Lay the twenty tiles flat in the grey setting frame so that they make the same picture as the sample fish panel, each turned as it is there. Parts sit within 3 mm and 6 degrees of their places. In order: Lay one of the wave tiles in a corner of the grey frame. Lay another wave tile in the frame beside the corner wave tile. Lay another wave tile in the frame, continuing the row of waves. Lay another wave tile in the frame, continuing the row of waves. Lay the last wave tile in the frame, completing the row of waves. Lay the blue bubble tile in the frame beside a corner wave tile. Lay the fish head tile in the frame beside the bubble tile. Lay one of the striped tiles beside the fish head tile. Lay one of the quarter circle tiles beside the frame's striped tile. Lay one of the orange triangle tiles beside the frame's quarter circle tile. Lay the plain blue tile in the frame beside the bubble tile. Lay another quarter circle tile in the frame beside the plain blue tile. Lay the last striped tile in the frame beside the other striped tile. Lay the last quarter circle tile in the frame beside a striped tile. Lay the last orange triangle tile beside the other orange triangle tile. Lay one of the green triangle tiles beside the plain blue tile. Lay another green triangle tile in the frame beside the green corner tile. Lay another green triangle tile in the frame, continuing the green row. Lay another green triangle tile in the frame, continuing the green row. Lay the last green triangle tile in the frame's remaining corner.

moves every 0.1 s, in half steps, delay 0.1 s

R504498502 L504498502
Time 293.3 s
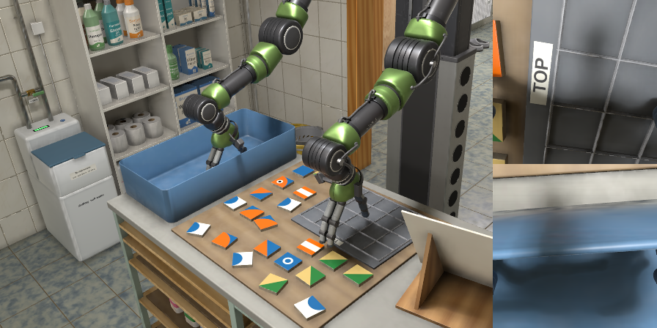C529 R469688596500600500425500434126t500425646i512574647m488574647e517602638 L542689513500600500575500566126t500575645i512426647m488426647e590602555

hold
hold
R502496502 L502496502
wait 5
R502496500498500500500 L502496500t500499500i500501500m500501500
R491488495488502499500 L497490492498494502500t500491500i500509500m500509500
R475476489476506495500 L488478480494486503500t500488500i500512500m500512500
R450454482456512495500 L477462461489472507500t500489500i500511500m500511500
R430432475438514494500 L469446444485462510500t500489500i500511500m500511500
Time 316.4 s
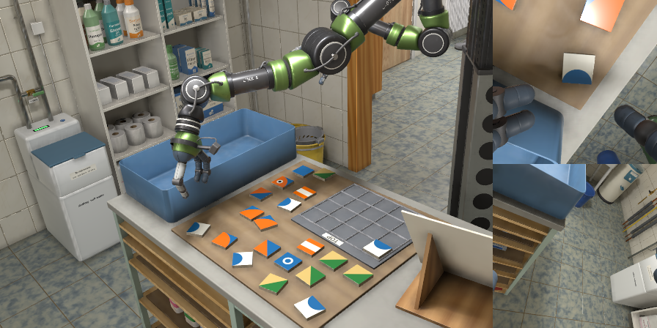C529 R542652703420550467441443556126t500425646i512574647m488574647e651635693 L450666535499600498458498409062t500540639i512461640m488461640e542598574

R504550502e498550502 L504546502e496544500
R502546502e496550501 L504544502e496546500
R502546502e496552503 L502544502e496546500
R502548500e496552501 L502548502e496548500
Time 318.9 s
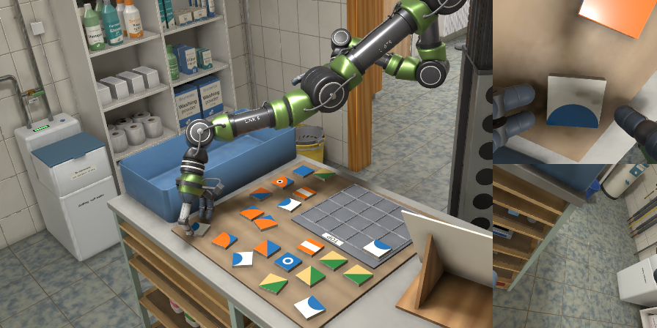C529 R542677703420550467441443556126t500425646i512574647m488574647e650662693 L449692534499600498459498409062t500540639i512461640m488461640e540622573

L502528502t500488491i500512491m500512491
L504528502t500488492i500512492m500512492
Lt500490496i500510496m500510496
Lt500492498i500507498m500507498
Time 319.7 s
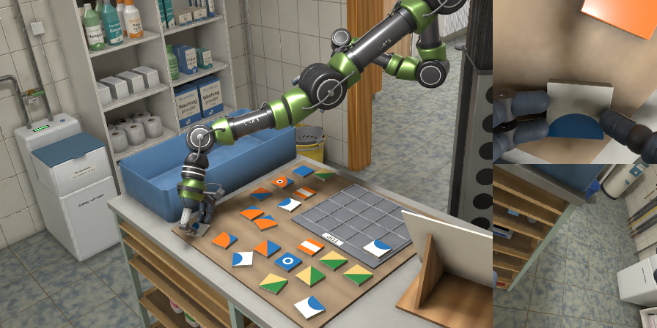C529 R542677703420550467441443556126t500425646i512574647m488574647e650662693 L449696534499600498459498409036t500527629i512474631m488474631e538620572

L506472499i500505498m500505498
L519460496500494500500t500493497
L539452491500488500500
L573452483500478500500t500492497i500506498m500506498
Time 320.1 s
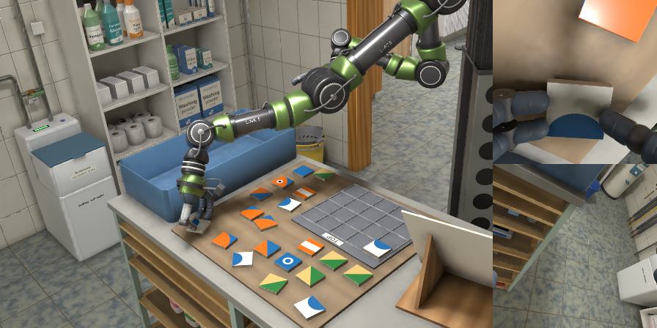C529 R542677703420550467441443556126t500425646i512574647m488574647e651662693 L450691533499600498461498408036t500527629i512474631m488474631e540623573

L600458476500470500500
L624472471502464498500
L635482466502460498500
L641492465500458498500
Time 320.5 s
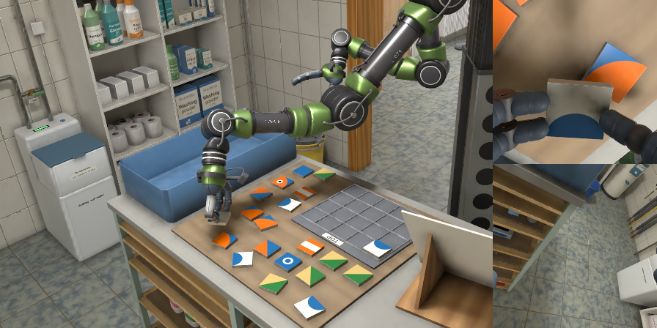C529 R542677703420550467441443556126t500425646i512574647m488574647e651662693 L467685529499600499478498403036t500527629i512474631m488474631e552636573

L642496463500456498500
L643498465500456498500
L644498463500456498500
L644498463500456498500
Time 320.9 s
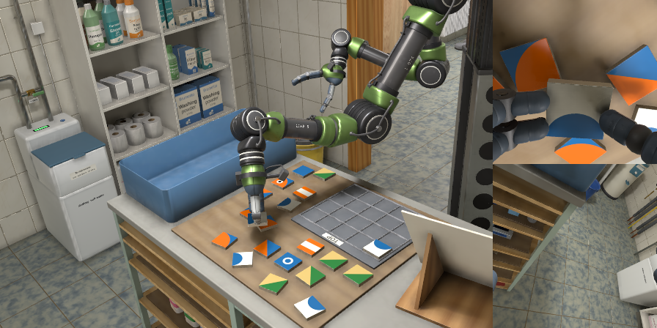C529 R542677703420550467441443556126t500425646i512574647m488574647e650662693 L492684522499600499503499400036t500527629i512474631m488474631e567648573

L642500463500456498500
L642500463500456498500
L642500463500456498500
L642504463500456498500
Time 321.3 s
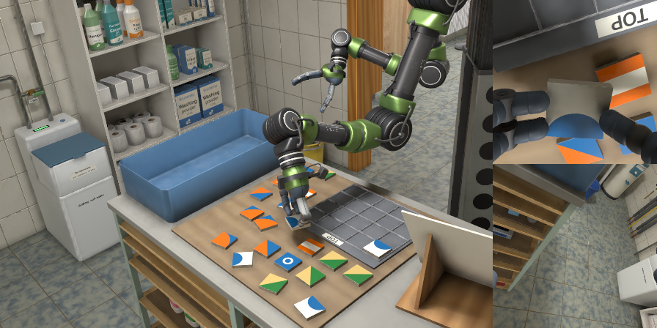C529 R542677703420550467441443556126t500425646i512574647m488574647e650662693 L516684516499600499529499404036t500527629i512474631m488474631e581655574

L640508463500456498500
L629518467500460498500
L612524471500466498500
L583532480500476498500
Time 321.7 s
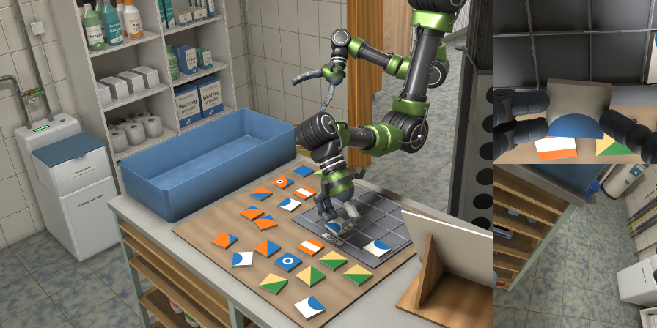C529 R542677703420550467441443556126t500425646i512574647m488574647e650662693 L539686509500600499552500415036t500527629i512474631m488474631e593659575

L556532487498482498500
L529524493
L514512498
hold
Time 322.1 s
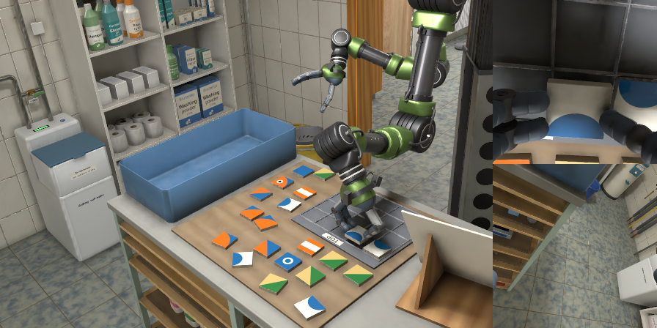C529 R542677703420550467441443556126t500425646i512574647m488574647e650662693 L548691507501600499560499420036t500527629i512474631m488474631e598661577

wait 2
L504504500
L506512499
L506516499500498500500
L504514500
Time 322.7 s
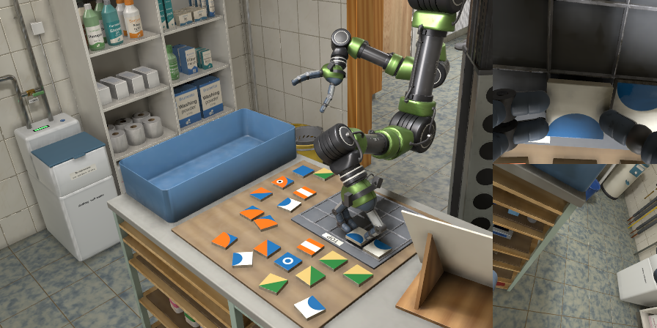C529 R542677703420550467441442556126t500425646i512574647m488574647e650662693 L549692507501600499560498420036t500527629i512474631m488474631e599661577

L502508500
hold
L502500500
hold
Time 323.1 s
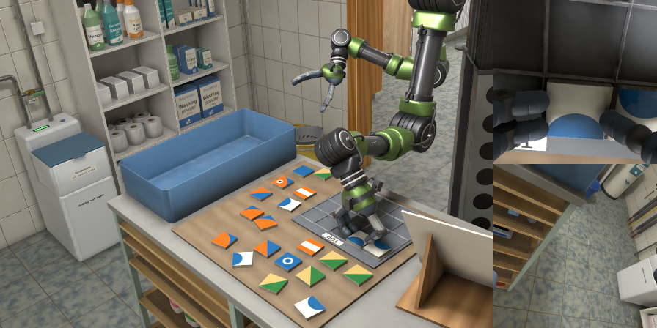C529 R542677703420550467441443556126t500425646i512574647m488574647e650662693 L549694506501600499561498421036t500527629i512474631m488474631e599661578

hold
L502498502t500496499i500503499m500503499
L502496502t500500501i500501500m500501500
L502494500t500502500i500498500m500498500
L502492500t500503500i500497500m500497500
L502486500t500505499i500494500m500494500
L502480500t500510508i500489509m500491508
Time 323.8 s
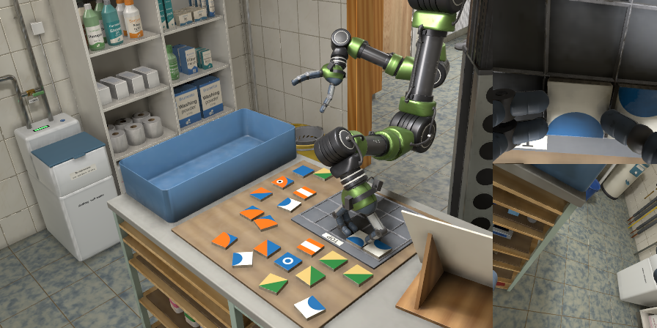C529 R542677703420550467441443556126t500425646i512574647m488574647e650662693 L549694506501600499561498421039t500528630i512472631m488472631e599661578

L494466487500502500500i500491509
L481458472500504500500t500508508i500493507m500494507
L463454443500506500500m500497503
L445462421500508500500
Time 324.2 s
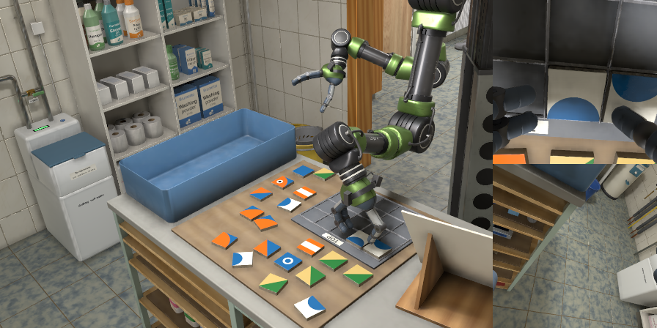C529 R542677703420550467441443556126t500425646i512574647m488574647e650662693 L548689505501600499560498420059t500538638i512462639m488463639e597660575

L432472401500508500500
L425482392500510500500
L423488388500510500500
L423494388500512502500
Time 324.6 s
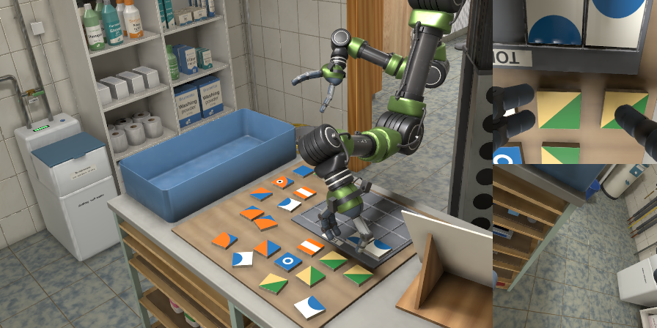C529 R542677703420550467441443556126t500425646i512574647m488574647e650662693 L537684489502600499557498418063t500541639i512460640m488461640e585653562

L421498386498512502500
L423504388498510502500
L428510398498510502500
L438518414498508502500
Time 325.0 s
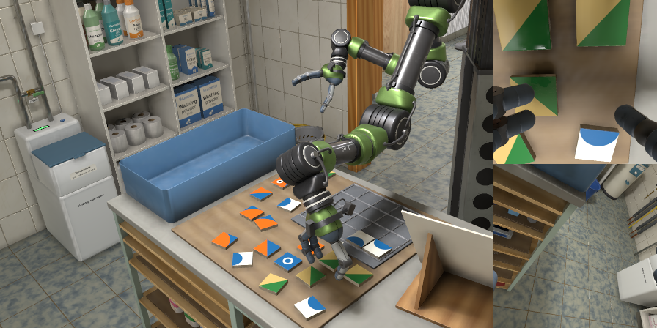C529 R542677703420550467441442556126t500425646i512574647m488574647e650662693 L523684469502600500551499414063t500541639i512460640m488461640e572639547

L455522436498506504500
L471522458498504504500
L487516478
hold
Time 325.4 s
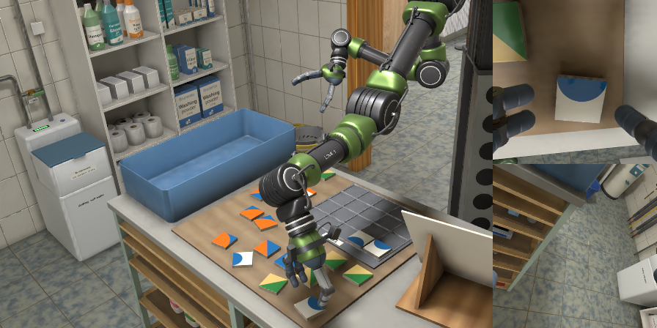C529 R542677703420550467441442556126t500425646i512574647m488574647e650662693 L513688456501600499547499412063t500541639i512460640m488461640e563622535

hold
hold
hold
hold
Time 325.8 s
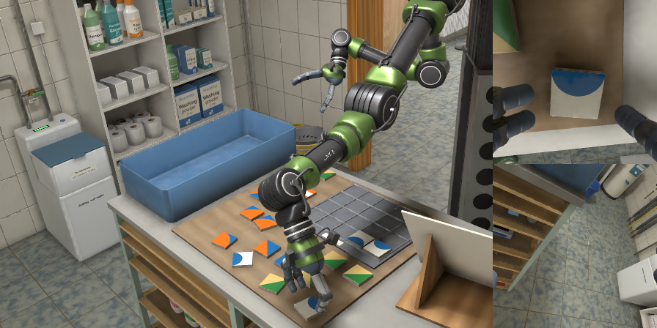C529 R542677703420550467441443556126t500425646i512574647m488574647e650662693 L512689455501600499547499412063t500541639i512460640m488461640e562620534

hold
R504506502e500508500 L504504502e498504498
R504516502e500516500 L504512502e498512498
R504522502e500522500 L504518502e498518498
Re500516502 L502512502e498512498
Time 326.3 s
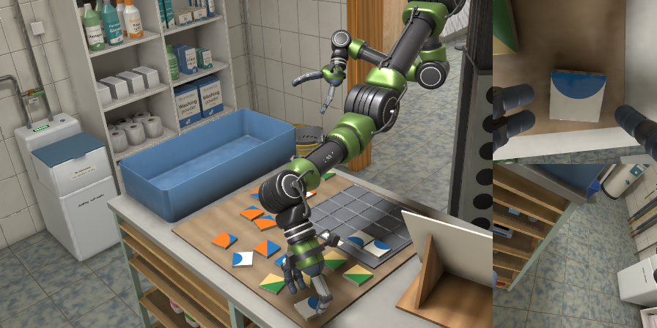C529 R542679703420550467441443556126t500425646i512574647m488574647e650663693 L512691455501600499547499412063t500541639i512460640m488461640e562621534

hold
hold
hold
L504514502t500496494i500505494m500504494
L506530501t500488490i500513490m500512490
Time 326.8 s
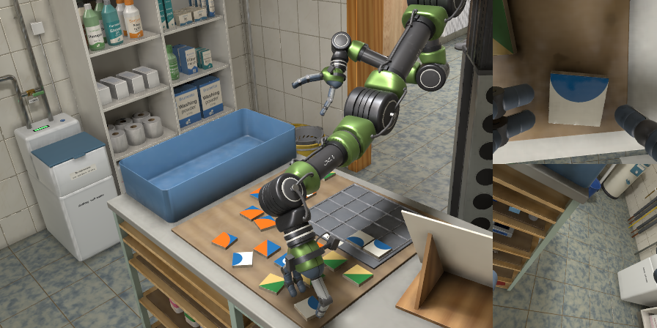C529 R542680703420550467441442556126t500425646i512574647m488574647e650665693 L512692455501600499547499412063t500541639i512460640m488461640e562623534

L506528501t500488491i500512492m500511492
Lt500489495i500510496m500510496
Lt500493499i500506499m500506499
Lt500497499i500502499m500502499
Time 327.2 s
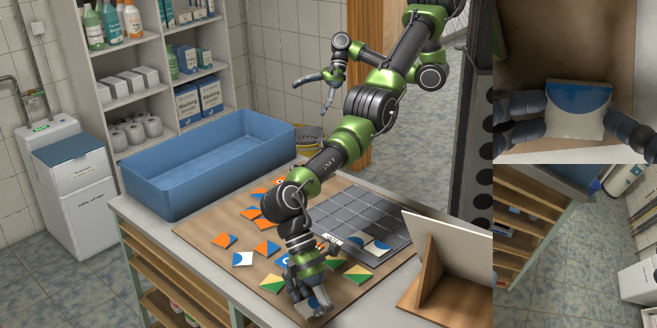C529 R542680703420550467441443556126t500425646i512574647m488574647e650665693 L513696454501600499547499412039t500529630i512472631m488472631e561621533

L504498502t500498498i500502498m500502498
L504492502t500497497
L504482502t500494498i500505499m500505499
L503472504i500505499
